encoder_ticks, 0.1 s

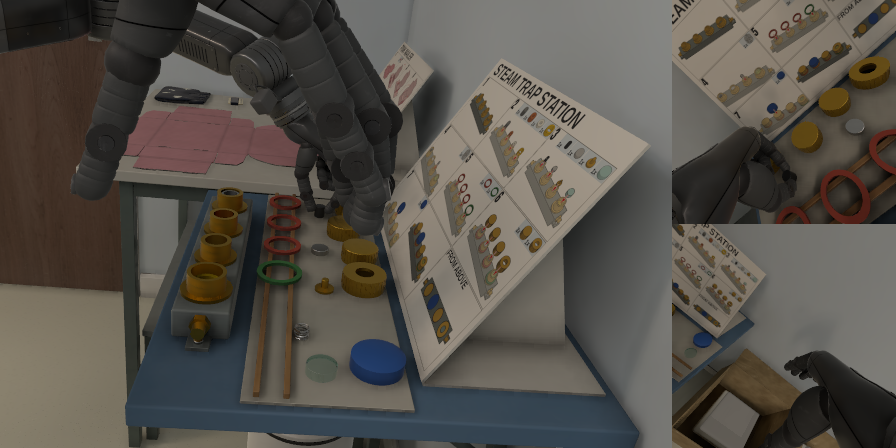R joints 106 60 -55 99 -101 104 -146, 472 -339 283, 0 0 -100, 100 0 0, 96, tips 15 -12 123, 21 106 124, 4 106 125, -13 107 122, -28 104 102. L joints 107 50 -108 92 75 -51 39, 598 255 25, -1 0 -100, -99 17 1, 3, tips 15 -34 124, 16 -60 125, 6 -44 71, -10 -40 64, -21 -39 57. Torso joints 246. Base. Camera 478 -603 386, 15 90 -41, 99 -12 11
3254,2735,1426,3175,904,3234,381,96,15,-12,123,21,106,124,4,106,125,-13,107,122,-28,104,102,3263,2620,822,3091,2900,1470,2495,3,15,-34,124,16,-60,125,6,-44,71,-10,-40,64,-21,-39,57,246,0,0,2048

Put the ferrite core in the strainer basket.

3254,2735,1426,3176,904,3234,381,96,15,-12,123,21,106,124,4,106,125,-13,107,122,-28,104,102,3295,2633,828,3137,2890,1425,2544,0,16,-43,121,17,-52,122,6,-44,68,-10,-40,60,-20,-39,55,246,0,0,2048
